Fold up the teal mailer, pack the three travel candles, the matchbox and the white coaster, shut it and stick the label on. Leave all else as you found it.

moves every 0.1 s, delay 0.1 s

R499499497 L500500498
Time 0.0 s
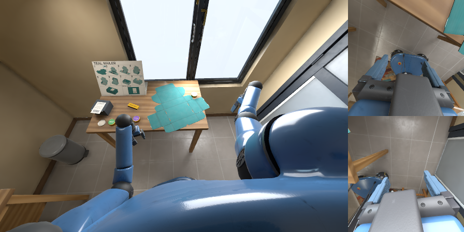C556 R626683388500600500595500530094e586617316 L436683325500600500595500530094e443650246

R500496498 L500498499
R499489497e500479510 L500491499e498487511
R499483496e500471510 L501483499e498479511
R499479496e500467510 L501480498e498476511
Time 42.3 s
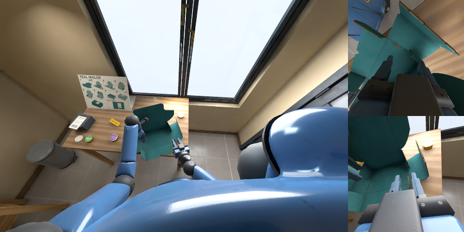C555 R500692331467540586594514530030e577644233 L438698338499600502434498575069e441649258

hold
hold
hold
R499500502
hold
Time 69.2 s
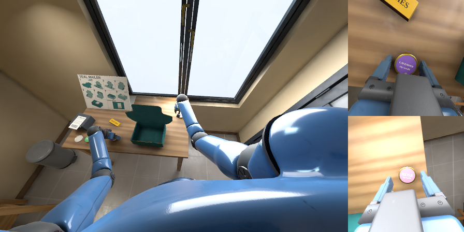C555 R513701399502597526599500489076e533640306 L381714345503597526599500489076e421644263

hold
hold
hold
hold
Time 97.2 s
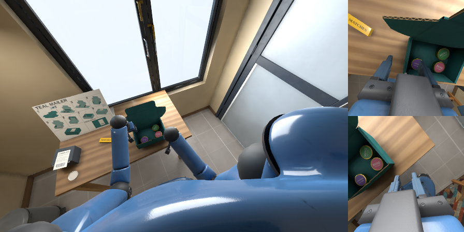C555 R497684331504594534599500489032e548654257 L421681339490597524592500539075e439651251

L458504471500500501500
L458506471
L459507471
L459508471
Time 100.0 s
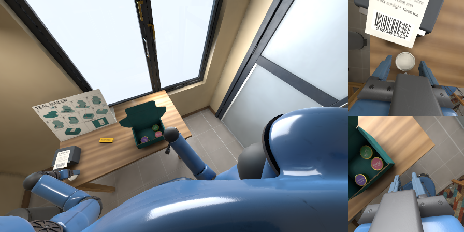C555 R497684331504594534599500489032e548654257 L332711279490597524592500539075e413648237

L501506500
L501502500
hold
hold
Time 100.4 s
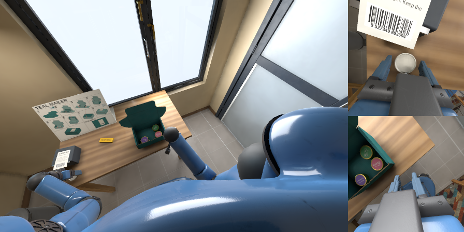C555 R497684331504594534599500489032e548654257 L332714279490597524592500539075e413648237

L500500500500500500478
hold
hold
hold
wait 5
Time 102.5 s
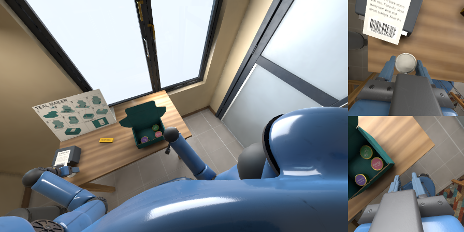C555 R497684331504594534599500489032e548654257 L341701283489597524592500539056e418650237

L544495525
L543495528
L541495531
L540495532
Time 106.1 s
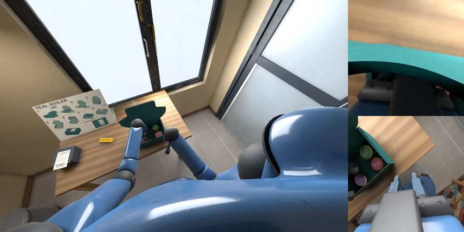C555 R497684331504594534599500489032e548654257 L435713355489597524592500539056e442647262

hold
hold
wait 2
L500492500500500500497
L500482500
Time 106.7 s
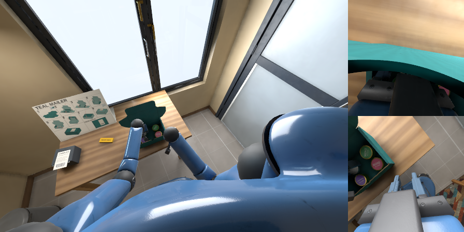C555 R497684331504594534599500489032e548654257 L435713355490597524592500539065e442647262

L500470500
L500461499
L498458495
L494462491500499500500
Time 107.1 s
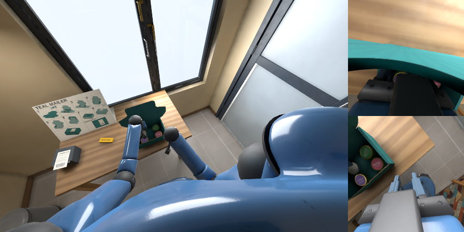C555 R497684331504594534599500489032e548654257 L435701355490596524592500539062e442647261

L481477486500498500500
L467492481499497500495
L459499478499496500500
L457502477500496500500
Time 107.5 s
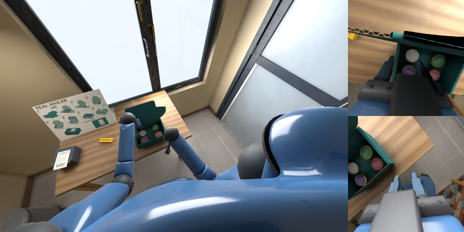C555 R497684331504594534599500489032e548654257 L426690349489597524591500542062e440649257

L456502477500496500500
L457502478500495500496
L458501478500495500500
L458499479500495501500
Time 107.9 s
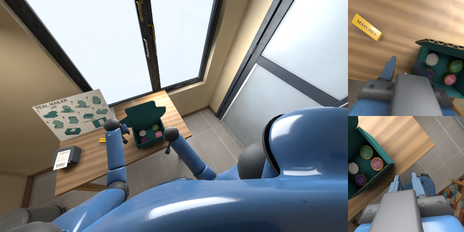C555 R497684331504594534599500489032e548654257 L407691339488597523588499548053e436651251

L462490485500491501500
L468482493500485500500
L473481501499478500500
L475487506499473501500
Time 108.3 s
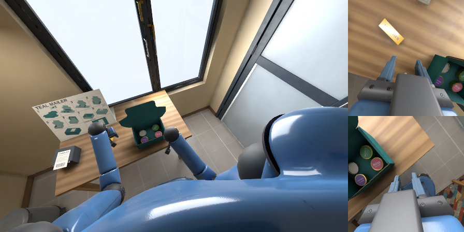C555 R497684331504594534599500489032e548654257 L391687333485596522580499560053e432650250

L476506508500471501500
L477526508500471500500
L477535507500471500500
L477534507500472500500
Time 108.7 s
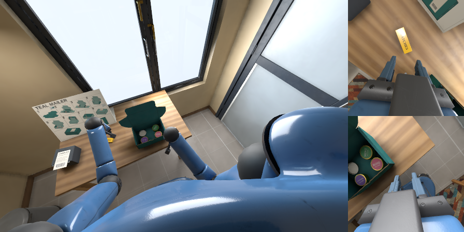C555 R497684331504594534599500489032e548654257 L379689336477597512547500588053e427647258

L477526507500471500500
L478516507501472500500
L487507505501483501500
hold
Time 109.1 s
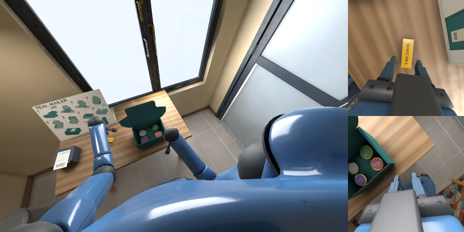C555 R497684331504594534599500489032e548654257 L369701339474597501505500600053e421641267

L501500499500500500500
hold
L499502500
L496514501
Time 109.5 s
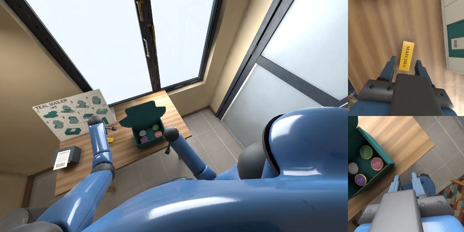C555 R497684331504594534599500489032e548654257 L368701339474597500500500600053e421641269

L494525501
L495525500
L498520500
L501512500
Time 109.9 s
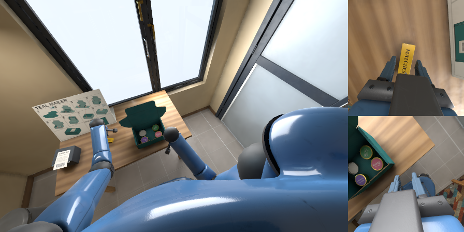C555 R497684331504594534599500489032e548654257 L366710339474597500500500600053e419639270

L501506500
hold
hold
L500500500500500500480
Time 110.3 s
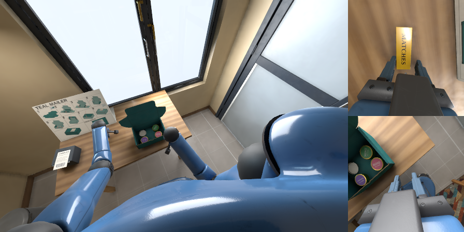C555 R497684331504594534599500489032e548654257 L366714340474597500500500600053e419639271

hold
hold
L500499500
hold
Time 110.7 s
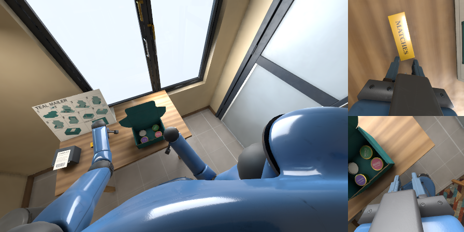C555 R497684331504594534599500489032e548654257 L366714339474597500500500600033e419639271

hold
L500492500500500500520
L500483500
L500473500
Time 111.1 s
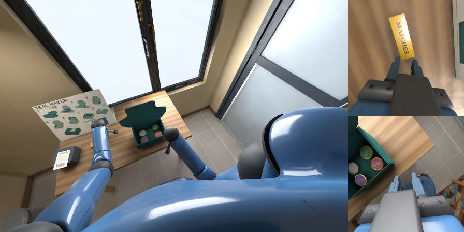C555 R497684331504594534599500489032e548654257 L366711340474597500500500600033e419639271

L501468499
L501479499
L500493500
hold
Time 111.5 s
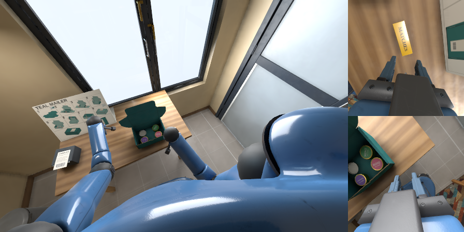C555 R497684331504594534599500489032e548654257 L366701339474597500500500600053e420640269

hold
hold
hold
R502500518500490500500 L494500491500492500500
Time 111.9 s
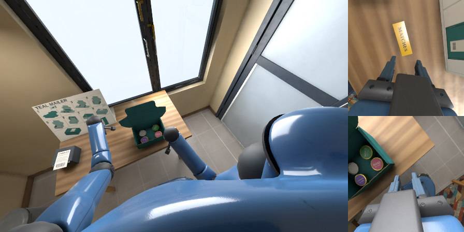C555 R497684331504594534599500489032e548654257 L366701339474597500500500600053e420640269

R504500537500481500500 L487500483500484500500
R505500543500478500500 L485500481500481500500
R505500543500478500500 L485500481500481500500
R505500542500478500500 L486500481500482500500
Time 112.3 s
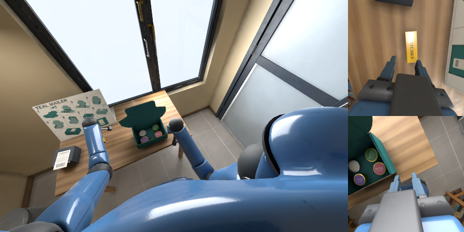C555 R499684347494594534599500516032e544654262 L361701333475597494477500597053e418640268

R505499538500479500500 L487500481500483500500
R503499523501487500500 L492500488500489500500
R501500507
hold
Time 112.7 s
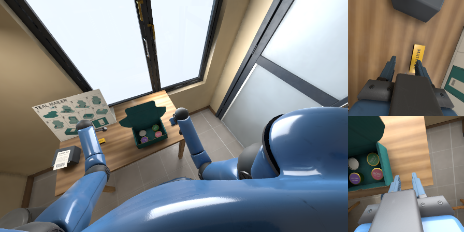C555 R501684360486594531592500540032e540653271 L356702326477597489458500591053e415640266

R500499499
hold
hold
B502500501
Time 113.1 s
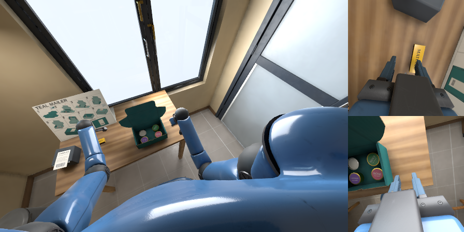C555 R500684360486594532592500540032e540653272 L357702326477597489458500591053e415640267

B509500502
B517499504
B523499506
B524499506
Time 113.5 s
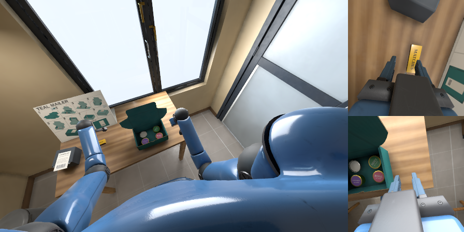C555 R500684360486594532592500540032e540653272 L356701327476597490458499591053e415640267

B520500504
B511500503
hold
hold
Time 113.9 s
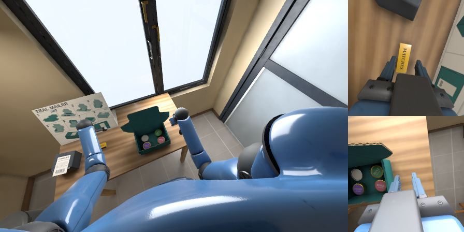C555 R501685359486594531592500540032e541653269 L357702325477597489458500591053e416640265

hold
hold
hold
hold
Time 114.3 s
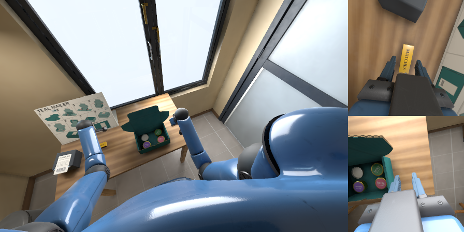C555 R500684360486594532592500540032e540653272 L356701327476597489458500591053e415640267

hold
hold
hold
hold
